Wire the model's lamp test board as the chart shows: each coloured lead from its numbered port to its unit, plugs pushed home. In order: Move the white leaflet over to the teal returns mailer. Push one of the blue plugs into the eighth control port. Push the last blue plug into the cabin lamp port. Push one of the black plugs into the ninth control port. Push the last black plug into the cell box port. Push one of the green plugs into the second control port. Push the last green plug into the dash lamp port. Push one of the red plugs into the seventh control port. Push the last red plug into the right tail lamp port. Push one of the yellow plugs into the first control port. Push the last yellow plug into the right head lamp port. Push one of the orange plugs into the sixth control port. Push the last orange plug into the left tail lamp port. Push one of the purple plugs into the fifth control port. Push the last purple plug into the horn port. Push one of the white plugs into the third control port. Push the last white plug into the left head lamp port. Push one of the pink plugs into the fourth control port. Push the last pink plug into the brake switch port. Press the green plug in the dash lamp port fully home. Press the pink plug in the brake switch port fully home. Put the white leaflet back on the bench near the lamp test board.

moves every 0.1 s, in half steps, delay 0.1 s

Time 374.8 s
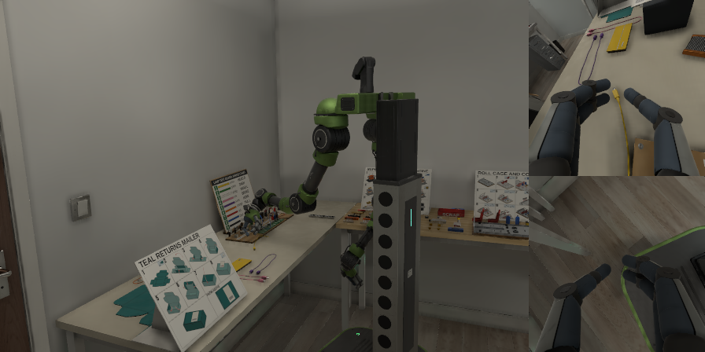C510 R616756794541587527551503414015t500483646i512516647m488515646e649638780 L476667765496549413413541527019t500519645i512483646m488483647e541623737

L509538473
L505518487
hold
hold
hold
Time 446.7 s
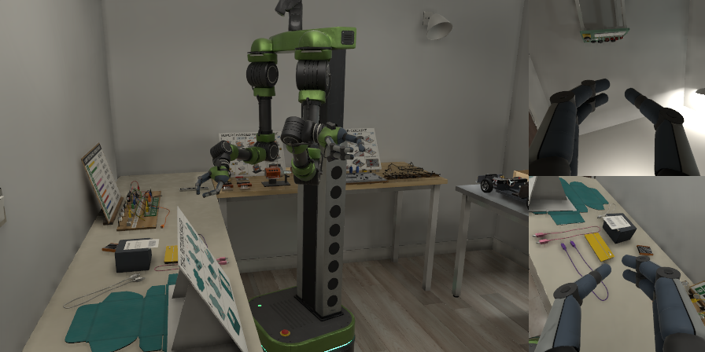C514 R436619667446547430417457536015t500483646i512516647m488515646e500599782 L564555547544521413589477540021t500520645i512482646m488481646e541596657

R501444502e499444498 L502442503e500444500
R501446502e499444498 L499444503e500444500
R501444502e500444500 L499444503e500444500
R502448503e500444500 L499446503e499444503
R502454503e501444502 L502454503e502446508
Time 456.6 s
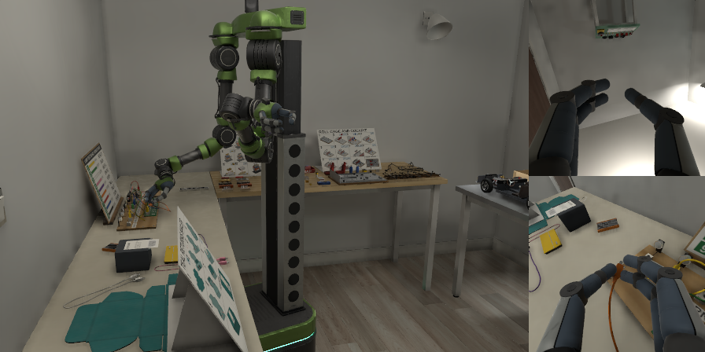C514 R374641703467548419410509542006t500491645i512517647m488510645e448580789 L515538559543521412589477539021t500520645i512482646m488481646e494578670

R469480535495534464500
R468480536495534464500
R467480538494534462500
R463478540492534463500
R461478544493534465500
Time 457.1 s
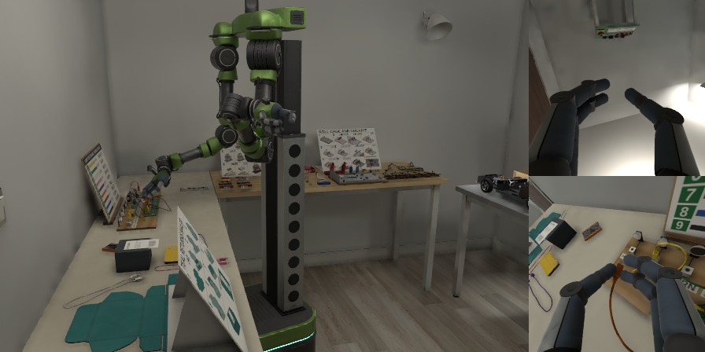C514 R367637710461555426428532561006t500491645i512517647m488510645e451581790 L515538559543521412589477539021t500520645i512482646m488481646e494578670

R459476548493534465500
R457476549495536464500
R456476552493536465500
R453476558493536465500
R452476561493536465500
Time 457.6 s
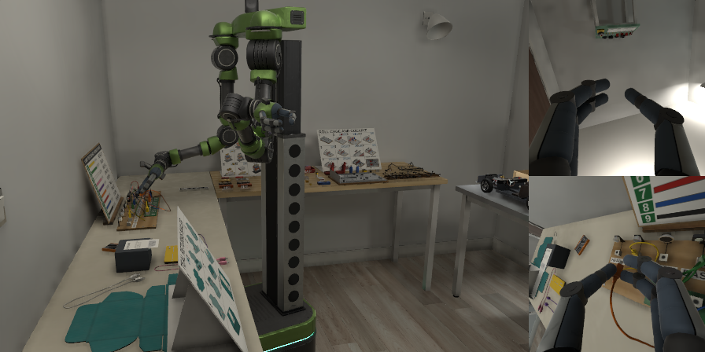C514 R359633719460562433454550574006t500491645i512517647m488510645e452581790 L515538559543521412589477539021t500520645i512482646m488481646e494578670

R449476567493536465500
R449476570493536465500
R447476576492538467500
R448476580492538467500
R449478586493538469500
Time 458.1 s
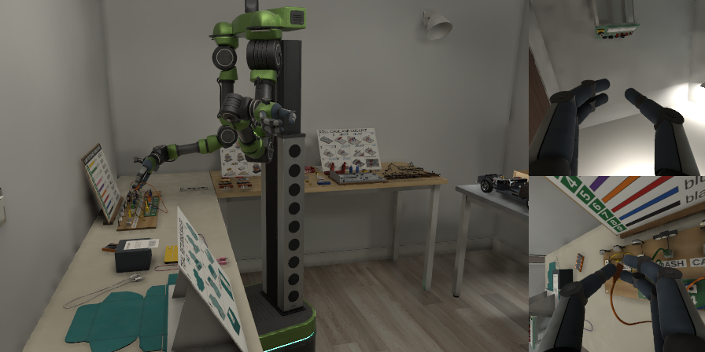C514 R349629732460569439486561578006t500491645i512517647m488510645e452581790 L515538559543521412589477539021t500520645i512482646m488481646e494578670

R449482591495540468500
R451486594495540468500
R452490596493540469500
R456492598493540469500
R460496601493540469500
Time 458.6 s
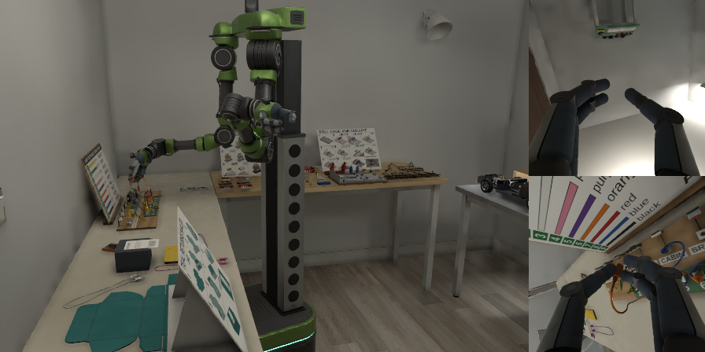C514 R338626749461575447520563575006t500491645i512517647m488510645e449581790 L515538559543521412589477539021t500520645i512482646m488481646e494578670

R465500602493540469500
R470506602493540469500
R473510600494540471500
R476512600493540469500
R481516597493540469500
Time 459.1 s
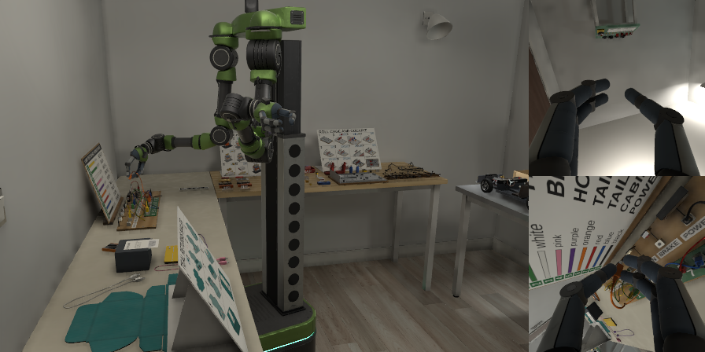C514 R331627769464581453552559562006t500491645i512517647m488510645e444580791 L515538559543521412589477539021t500520645i512482646m488481646e494578670

R484518598492540470500
R489524595492540470500
R492526593492540470500
R495530589491538468500
R497532585491538468500
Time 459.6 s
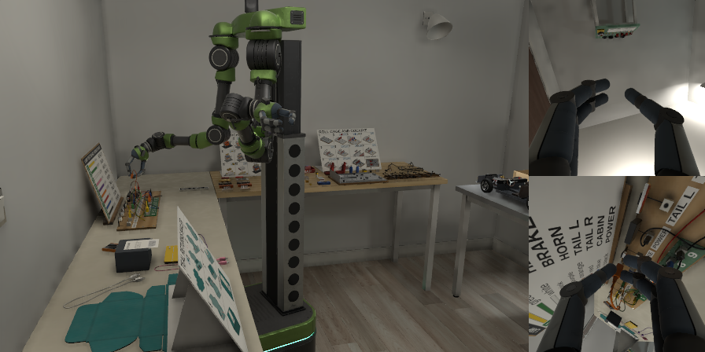C514 R328631787469585457577548541006t500491645i512517647m488510645e440580793 L515538559543521412589477539021t500520645i512482646m488481646e494578670

R501536583489538469500
R504534577490538471500
R505526555492528479500
hold
hold
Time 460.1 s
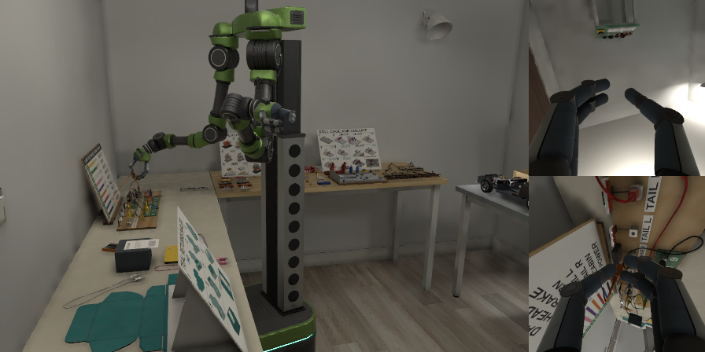C514 R327637803476587457593533517006t500491645i512517647m488510645e435579797 L515538559543521412589477539021t500520645i512482646m488481646e494578670

hold
hold
hold
R504524502
R504550502
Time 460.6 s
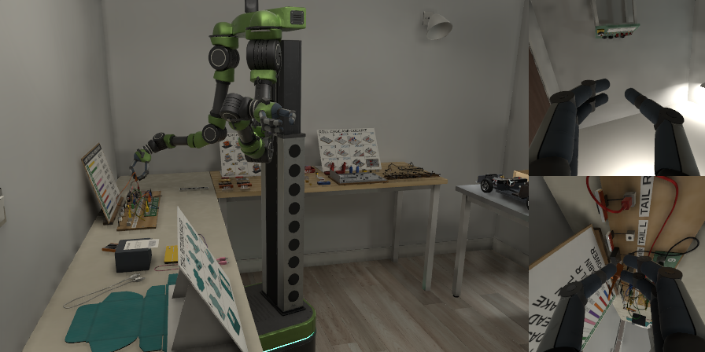C514 R328638804477588458594531514006t500491645i512517647m488510645e435579797 L515538559543521412589477539021t500520645i512482646m488481646e494578670

R505572504
R507576503
R507556503
R504532502
hold
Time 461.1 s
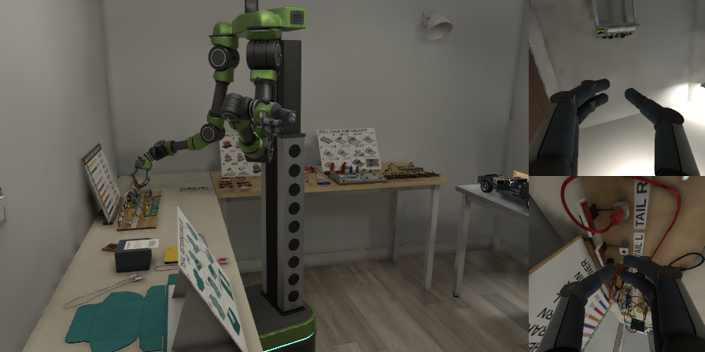C514 R328650805477588457594531514006t500491645i512517647m488510645e432578798 L515538559543521412589477539021t500520645i512482646m488481646e494578670

hold
hold
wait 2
R502502499
R499506498501500502500
R499512498
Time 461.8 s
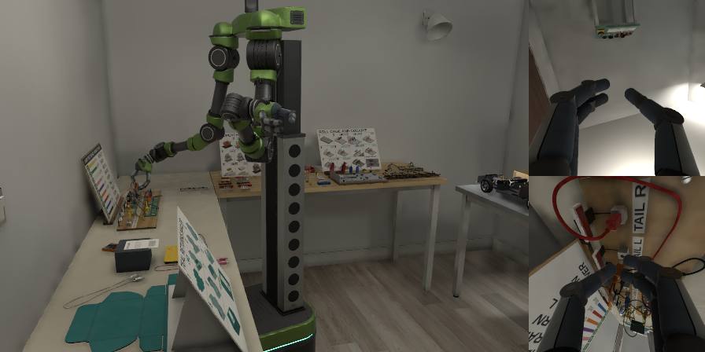C514 R328651805477588458594531514006t500491645i512517647m488510645e432578798 L515538559543521412589477539021t500520645i512482646m488481646e494578670

R499514498
R500516500
R501516502
R501516502
R501516502
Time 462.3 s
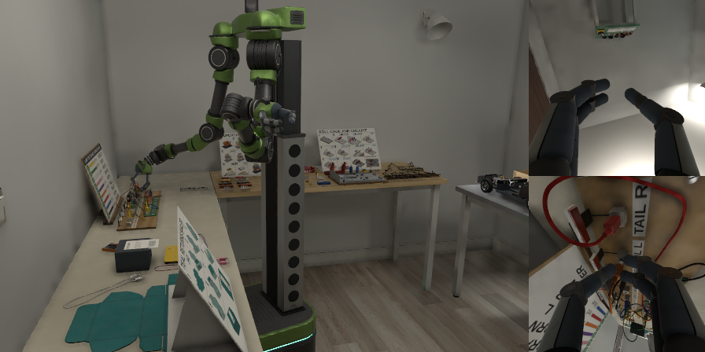C514 R328654804476588458594532514006t500491645i512517647m488510645e431578799 L515538559543521412589477539021t500520645i512482646m488481646e494578670

R500516500
R498516501
R498514501
R501514502
R503512501
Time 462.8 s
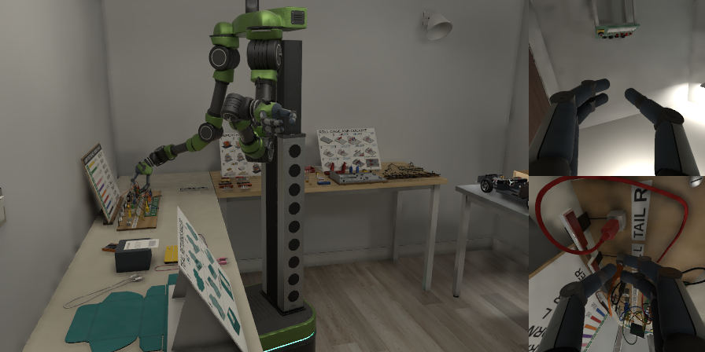C514 R328656805476588458594532514006t500491645i512517647m488510645e429578799 L515538559543521412589477539021t500520645i512482646m488481646e494578670

R504512500
R502510496
hold
R500508496
R498508497
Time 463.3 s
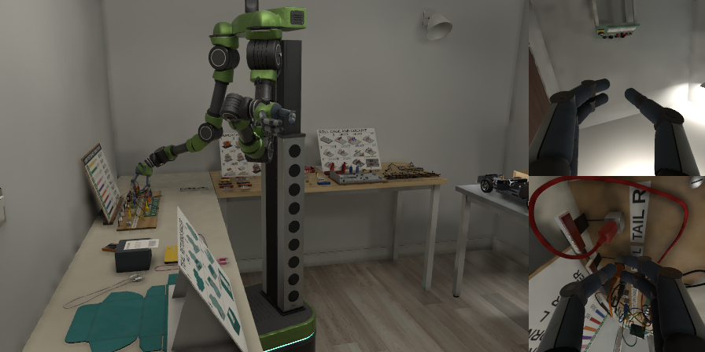C514 R328657805476588458594532514006t500491645i512517647m488510645e430578799 L515538559543521412589477539021t500520645i512482646m488481646e494578670

R499510498
hold
hold
R500510500
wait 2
R502502499
R502496499
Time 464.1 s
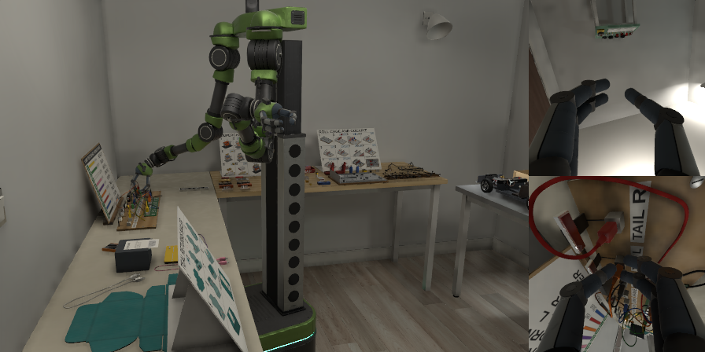C514 R328657804476588458594532514006t500491645i512517647m488510644e429577800 L515538559543521412589477539021t500520645i512482646m488481646e494578670

R502494499
hold
hold
hold
hold
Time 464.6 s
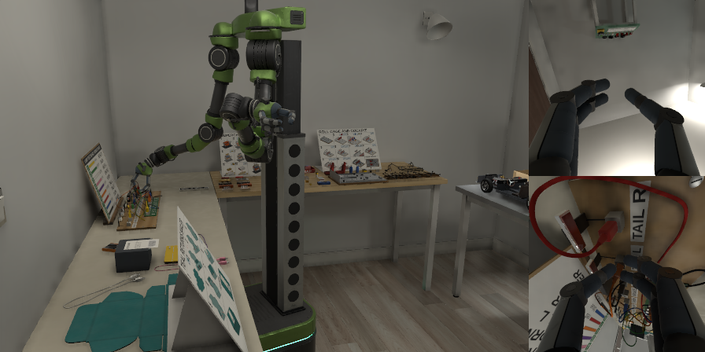C514 R328657804477588458594532514006t500491646i512517647m488510645e430578799 L514538559543521412589477539021t500520645i512482646m488481646e494578670

hold
Rt500509496m500485493
Rt500503499m500495498
Rt500499500i500501500m500501500
Rt500498500i500503500m500502500
Rt500497500i500504500m500503500
Rt500496500i500505500m500503500
Rt500491500i500503500m500506501
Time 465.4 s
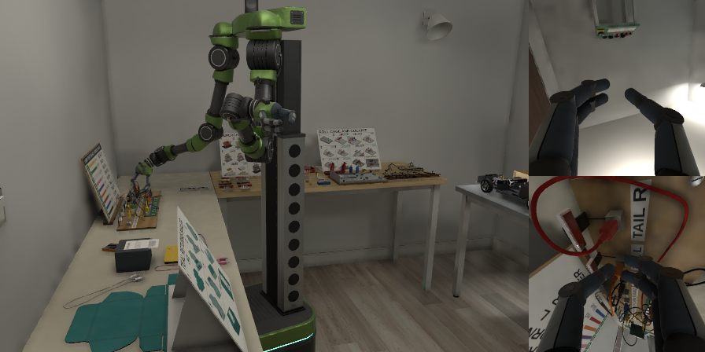C514 R328656804476588458594532514011t500488646i512520647m488513645e430578799 L515538559543521412589477539021t500520645i512482646m488481646e494578670

Ri500499500
Rt500495500i500496500m500503501
hold
Ri500498500
hold
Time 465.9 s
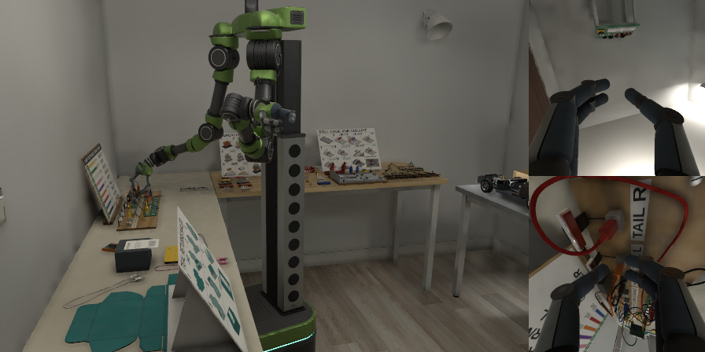C514 R328656804476588458594532514021t500480646i512519647m488518646e430578799 L515538559543521412589477539021t500520645i512482646m488481646e494578670

hold
R502492503
R504482507
R507466512
R511448514
R515422521
R515404521501498502500
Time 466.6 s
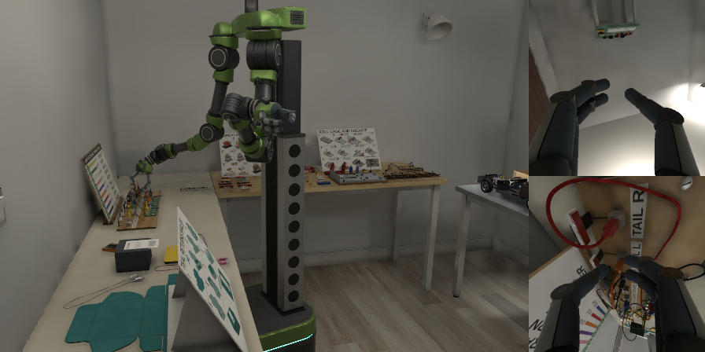C514 R328652806476588458594532514021t500480646i512519647m488518646e432578799 L515538559543521412589477539021t500520645i512482646m488481646e494578670

R507408500503488510500
R496424470507476516500
R487440443510464524500
R484450430512460528500
R487456424513458530500
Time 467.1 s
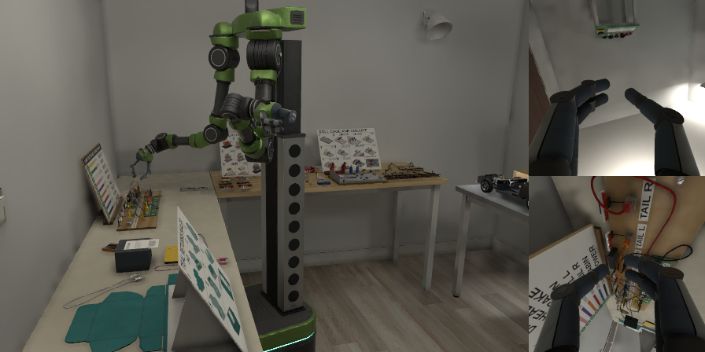C514 R329636804474587459589538524021t500480646i512519647m488518646e437579796 L515538559543521412589477539021t500520645i512482646m488481646e494578670

R491460422513460530500
R496464419511460531500
R499468417511460531500
R503472415511460531500
R506476413512460532500
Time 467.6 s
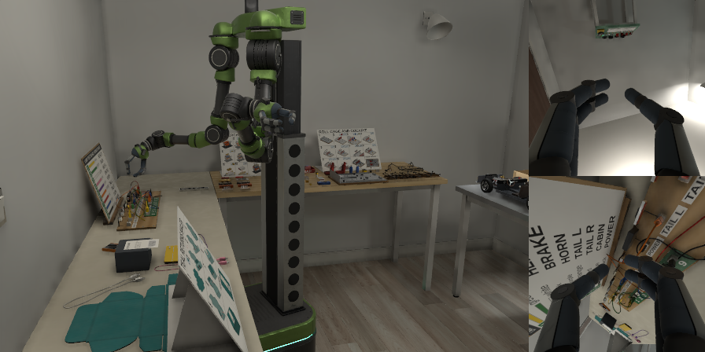C514 R327629788468585459570550550021t500480646i512519647m488518646e439580794 L515538559543521412589477539021t500520645i512482646m488481646e494578670

R510482411512460532500
R516484409512460532500
R520490409511460531500
R525492409511460531500
R531498407509460532500
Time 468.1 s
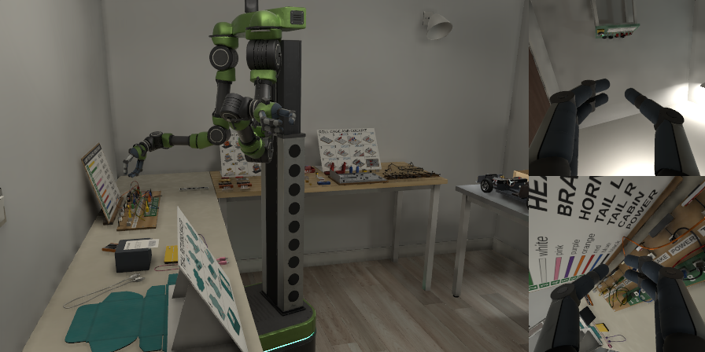C514 R329625771462582457542557571021t500480646i512519647m488518646e442580792 L515538559543521412589477539021t500520645i512482646m488481646e494578670

R535500407511460533500
R540504407511460533500
R546506405511460533500
R550510408509460532500
R555512409509460532500
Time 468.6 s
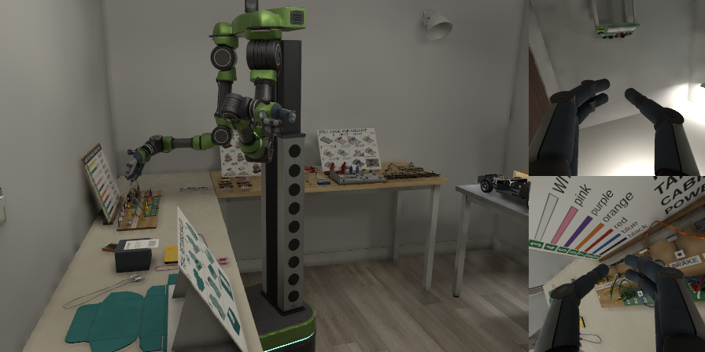C514 R335625752457576452508556582021t500480646i512519647m488518646e446580790 L515538559543521412589477539021t500520645i512482646m488481646e494578670

R560514413509460532500
R564514416511460533500
R568514418511460533500
R571514420511460533500
R573514424509462532500
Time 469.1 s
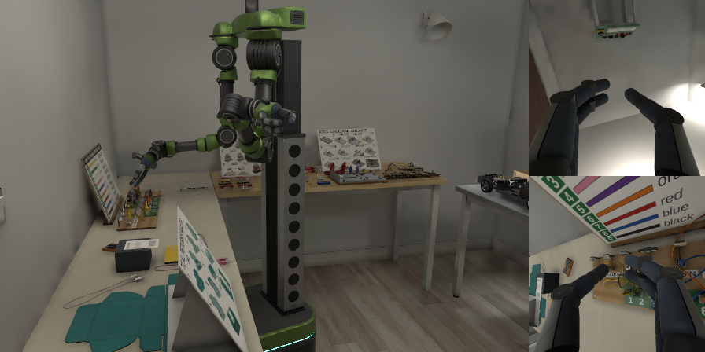C514 R347628734454570446474548584021t500480646i512519647m488518646e452581790 L515538559543521412589477539021t500520645i512482646m488481646e494578670

R575512427509462532500
R576512432508462533500
R578510435508460533500
R578512440508460533500
R579510441508460533500
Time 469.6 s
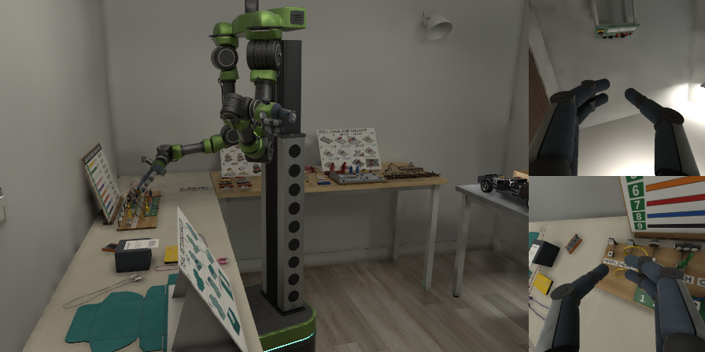C514 R361631720454564438444533576021t500480646i512519647m488518646e457580792 L515538559543521412589477539021t500520645i512482646m488481646e494578670

R579508446508460533500
R580506447506460534500
R580506450506460534500
R579504453506460534500
R577504457506460534500
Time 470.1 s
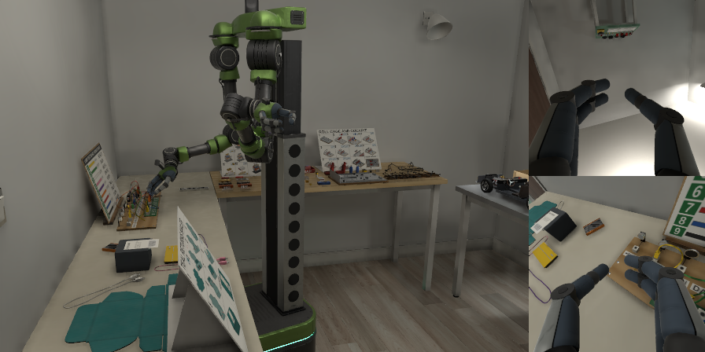C514 R377632708458557430420514559021t500480646i512519647m488518646e461580795 L515538559543521412589477539021t500520645i512482646m488481646e494578670

R576504459506460534500
R574504460504460535500
R574506463504460535500
R572506464504460535500
R570508465506462534500
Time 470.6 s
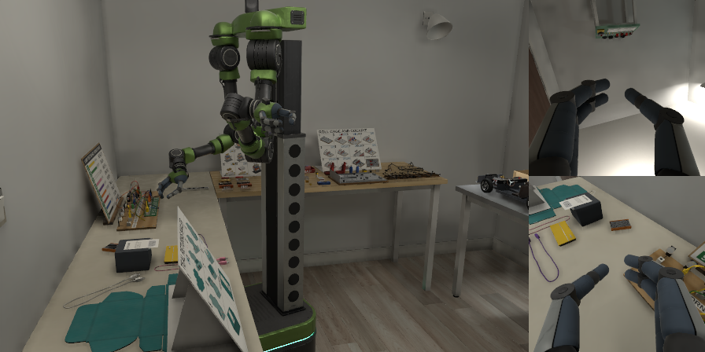C514 R391633699465551421407491536021t500480646i512519647m488518646e462580798 L515538559543521412589477539021t500520645i512482646m488481646e494578670

R566510466506462534500
R561514466506462534500
R557518466507462535500
R551520468509464534500
R537516476505474525500
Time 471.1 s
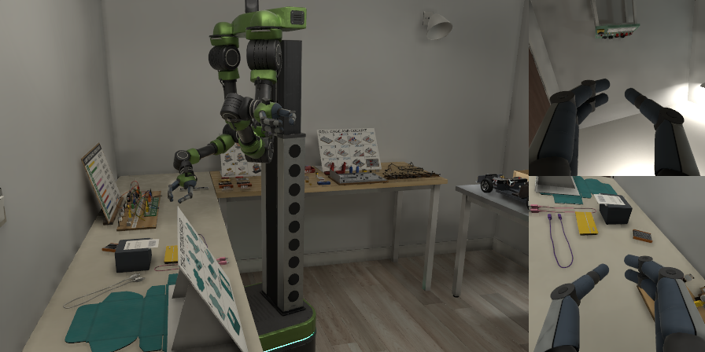C514 R404635692475547415406468510021t500480646i512519647m488518646e461580800 L515538559543521412589477539021t500520645i512482646m488481646e494578670

hold
hold
R504500502501498502500
hold
hold
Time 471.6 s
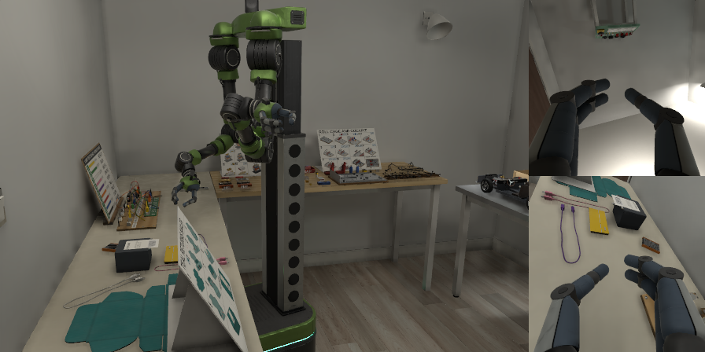C514 R409638689479547414409458499021t500480646i512519647m488518646e459580799 L515538559543521412589477539021t500520645i512482646m488481646e494578670

R501498502
hold
B500506503
B500516509
B501528516
B501539523
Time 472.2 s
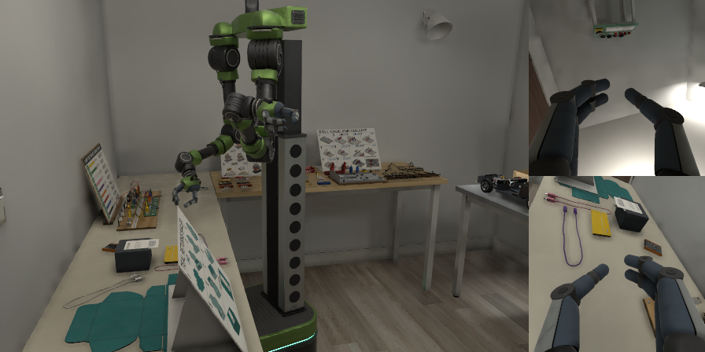C514 R411637685481547414409458497021t500480646i512519647m488518646e460580797 L519537557545520413589477540021t500520645i512482646m488481646e496578668

B501548528
B500555532
B500560534
B500563536
B500562536
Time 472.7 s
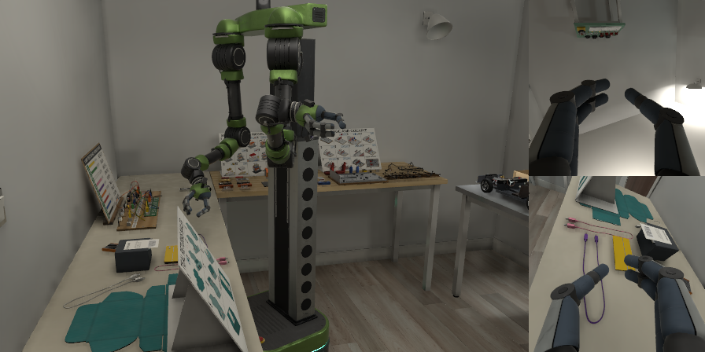C514 R431638652490547412410458488021t500480646i512519647m488518646e466580771 L552538535554521418584477549021t500520645i512482646m488481646e515578647

B500560535
B501555532
B501548528
B501539523
B500529517
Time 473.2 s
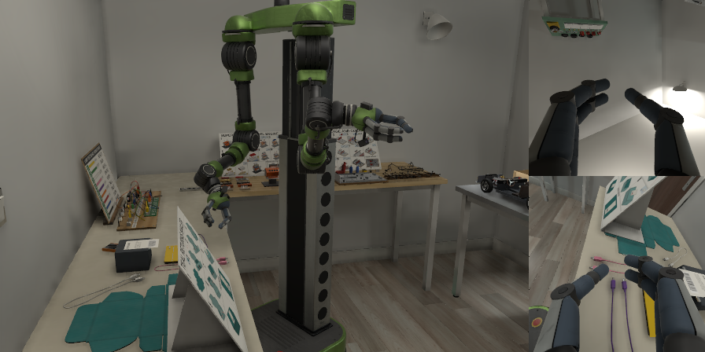C514 R456638620500547412412457477021t500480646i512519647m488518646e477580742 L590539518563521425578477559021t500520645i512482646m488481646e541578624

B500517510
hold
hold
hold
hold
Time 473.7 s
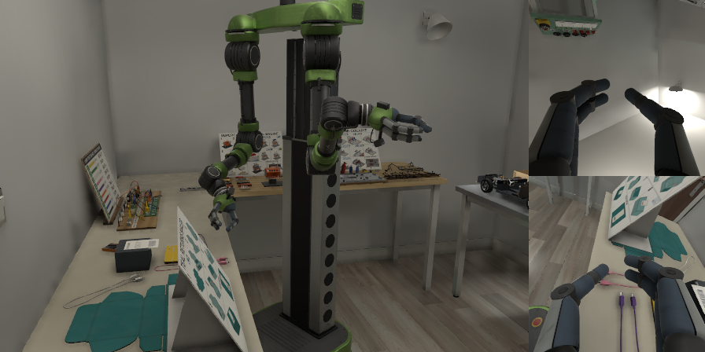C514 R461638615502547412413458475021t500480646i512519647m488518646e481580734 L597538516564521426576477561021t500520645i512482646m488481646e548578618

hold
hold
hold
hold
hold
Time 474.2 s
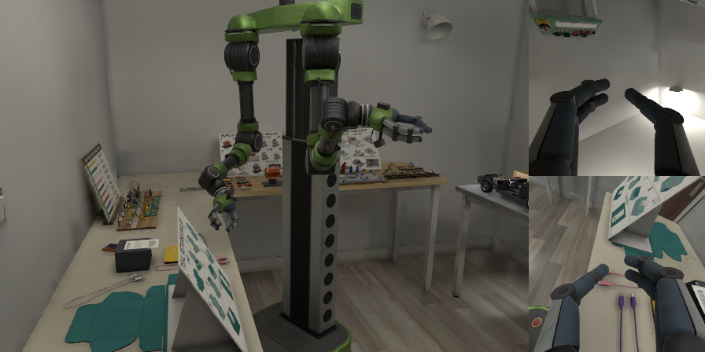C514 R462638614502547412413458475021t500480646i512519647m488518646e481580734 L598538515565521427576477561021t500520645i512482646m488481646e548578618

hold
hold
hold
hold
R475522524500486500500t500502500i500499500
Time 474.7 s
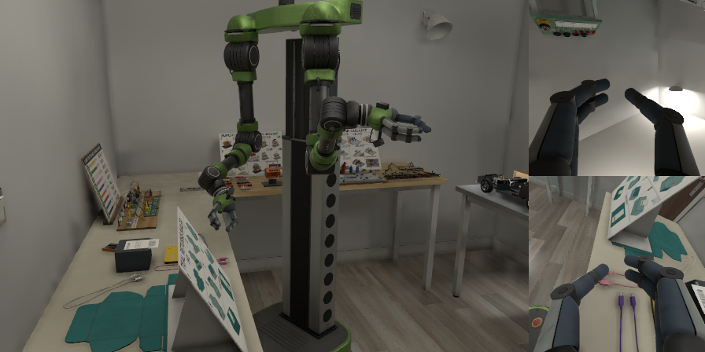C514 R461638614502547412413458475021t500480646i512519647m488518646e481580734 L597538516564521426576477560021t500520645i512482646m488481646e548578618

R449544547500470500500
R426564567500458500500
R424572568500454500500i500499500
R443576541500466500500
R466572506
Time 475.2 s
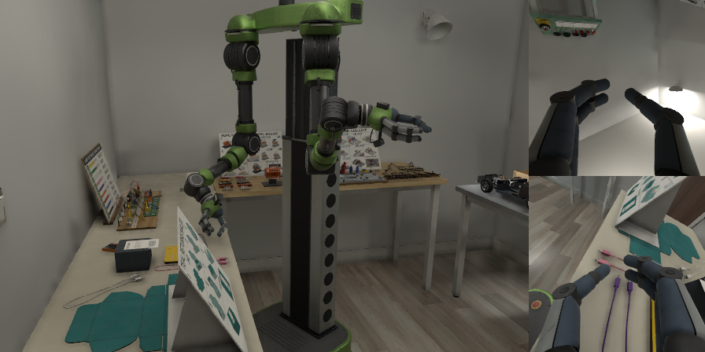C514 R452647623520547414420457458019t500482646i512518647m488518646e479580726 L597538516564521426576477560021t500520645i512482646m488481646e548578618

R486554488m500499500
hold
hold
hold
hold
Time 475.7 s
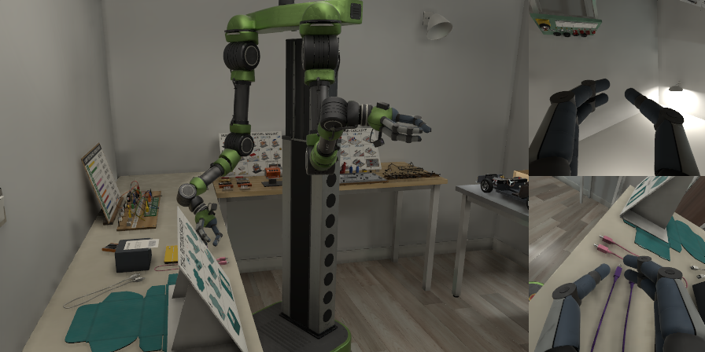C514 R449656622525547415423457453018t500482646i512517647m488517646e471580718 L597538516564521426576477560021t500520645i512482646m488481646e548578618

hold
R497516490
R495532480500498500500
R494540471
R494534471
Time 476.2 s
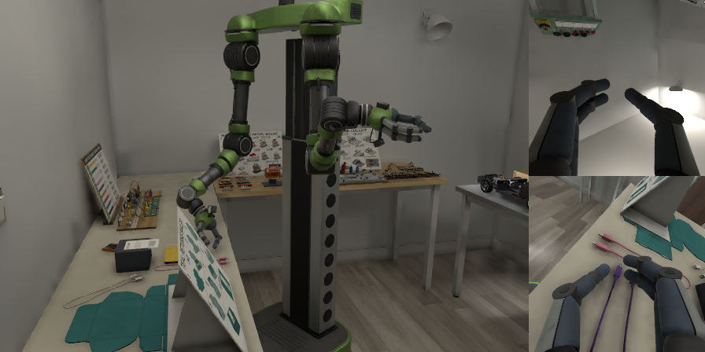C514 R448658620526547415423457453018t500482646i512517647m488517646e470580716 L597538516564521426576477561021t500520645i512482646m488481646e548578618

R497526479500500500500
R498518489
R502516499
R501512502
Rt500499500
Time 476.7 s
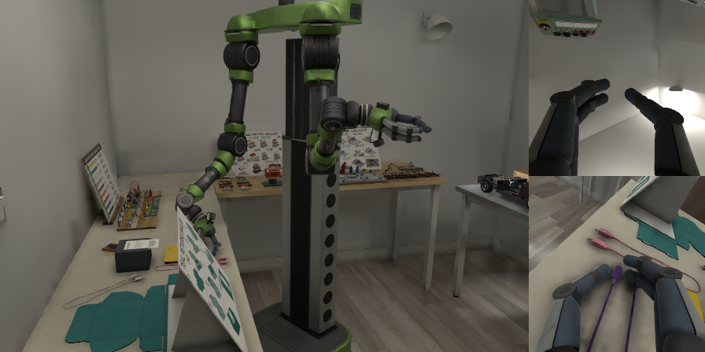C514 R448663616526547415423457453017t500483646i512517647m488517646e465579709 L597538516564521426576477560021t500520645i512482646m488481646e548578618

R499508503
Rt500497500
Rt500496501
Rt500495501
Rt500494502
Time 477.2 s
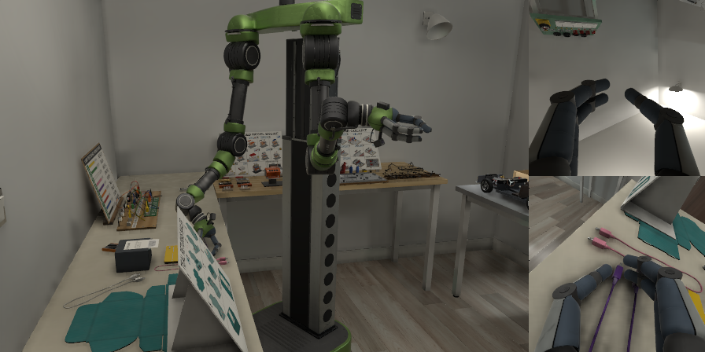C514 R448663616526546415423458453015t500485644i512517647m488517646e464579709 L597538516564521426576477561021t500520645i512482646m488481646e548578618

Rt500498501m500491500
Rt500508501m500482494
Rt500518496m500482493
Rm500485492
Rm500481490
Rt500510496
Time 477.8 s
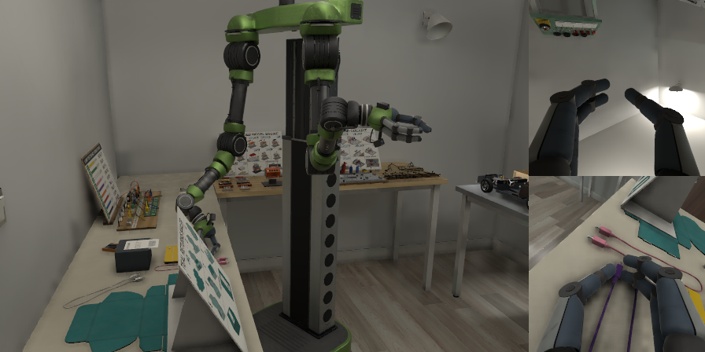C514 R448664617526547415423458453006t500491645i512517647m488511645e464579709 L597538516564521426576477560021t500520645i512482646m488481646e548578618

hold
hold
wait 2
R500486504
R502468503
R501438502
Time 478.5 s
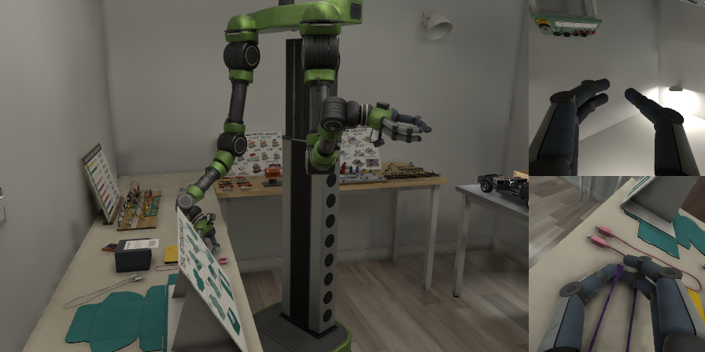C514 R448663617526547416423457453006t500491645i512517647m488510645e464579709 L597538516564521426576477561021t500520645i512482646m488481646e548578618

R500420504500498500500
R498426520499488510500
R495444535500476519500
R494462548499468526500
R492470553499462529500
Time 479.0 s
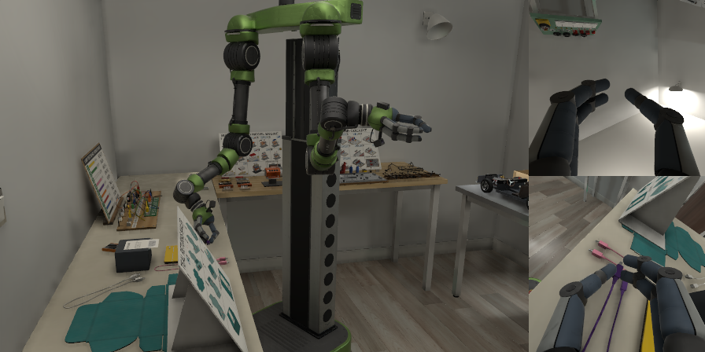C514 R447651619529549418429453447006t500491645i512517647m488510645e470580716 L597538516565521426576477561021t500520645i512482646m488481646e548578618

R494472557498460532500
R496472556498460532500
R499472557499460533500
R499470557499462533500
R499470557501462532500
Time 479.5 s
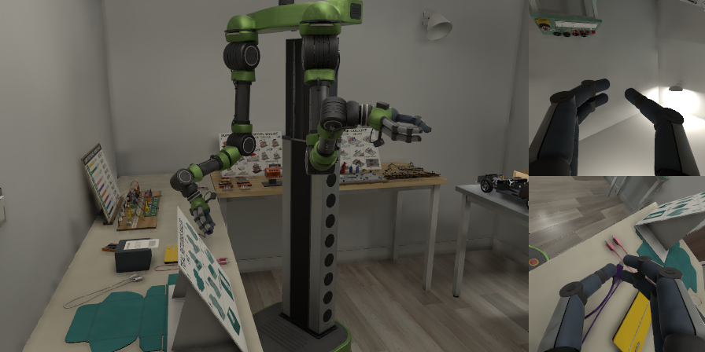C514 R446646630539555426456440433006t500491645i512517647m488510645e473580720 L597538516565521426576477561021t500520645i512482646m488481646e548578618

R500470556501462532500
R499470554501460532500
R501470553499460533500
R500470551499460533500
R501472553501462532500
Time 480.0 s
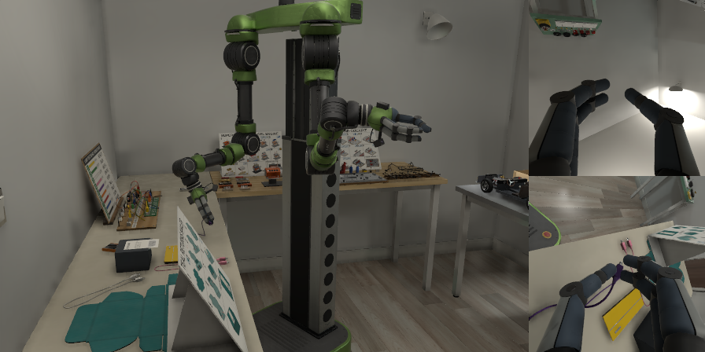C514 R446640641544564437490434426006t500491645i512517647m488510645e478580725 L597538516565521426576477561021t500520645i512482646m488481646e548578618

R500472551501462532500
R500472551501462532500
R499470549501460532500
R499470549501460532500
R497470550501460532500
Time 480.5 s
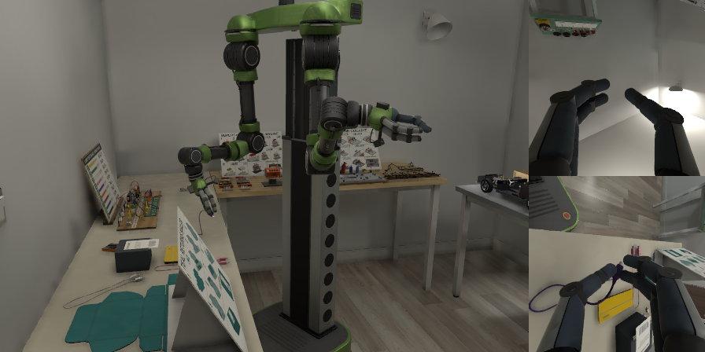C514 R446635651543574448524435428006t500491645i512517647m488510645e483580731 L597538516565521426576477561021t500520645i512482646m488481646e548578618

R497470553501460532500
R497468553500460531500
R496468551501462530500
R497476539501472521500
hold
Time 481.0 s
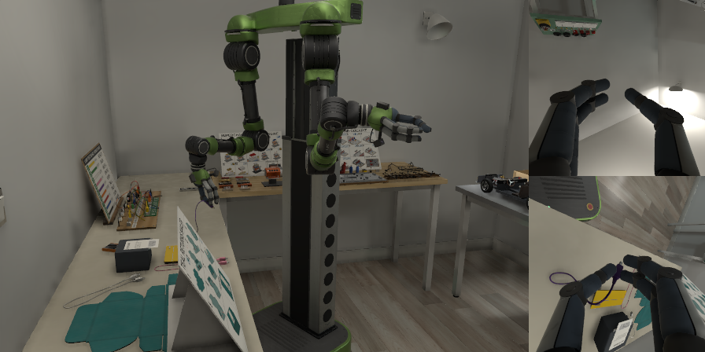C514 R445629661539583460555444438006t500491645i512517647m488510645e488579737 L597538516565521426576477561021t500520645i512482646m488481646e548578618

R500494512500494504500
hold
hold
hold
B500499499
B503494493
